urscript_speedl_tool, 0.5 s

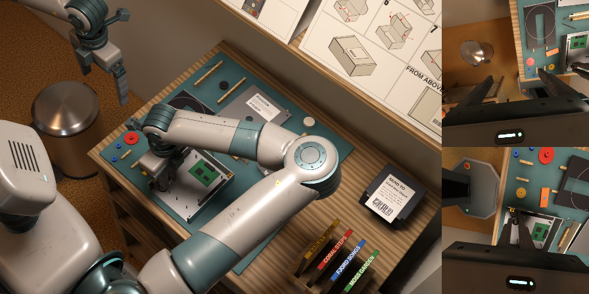R -94 1264 648, 0 100 0, 61 0 79, 18. L -257 1145 853, 0 100 -1, 74 0 -67, 128. Base. Camera 1331, 3 86 51, 100 -3 0

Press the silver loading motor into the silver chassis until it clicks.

speedl(in_tool([0.005, -0.005, 0.033, 0.00, 0.00, 0.00]), a=5) # right
rq_move(255) # right
speedl(in_tool([0.000, 0.000, 0.000, 0.00, 0.00, 0.00]), a=5) # left
rq_move(0) # left
set_base([0.000, 0.000, 0.000])
